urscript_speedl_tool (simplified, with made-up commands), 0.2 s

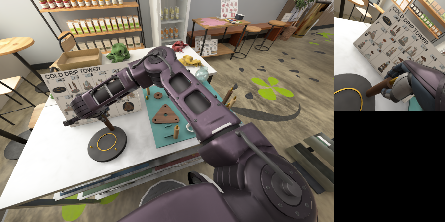R -304 437 304, 0 100 1, -45 0 89, 19, tips 12 23 104, 20 55 105, 5 54 104, -8 34 48, -19 35 43. Base. Head -28 52. Camera 1395, 0 78 62, 100 0 0

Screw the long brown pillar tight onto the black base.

speedl(in_tool([0.004, 0.004, 0.001, 0.02, 0.03, -1.27]), a=5)
rq_move(185)
set_thumb([-0.008, -0.040, 0.005])
set_index([0.002, 0.026, 0.003])
set_middle([0.000, 0.025, 0.003])
set_ring([0.000, 0.000, 0.000])
set_little([-0.001, 0.000, 0.006])
set_base([0.000, 0.000, 0.00])
set_head([0.00, 0.00])
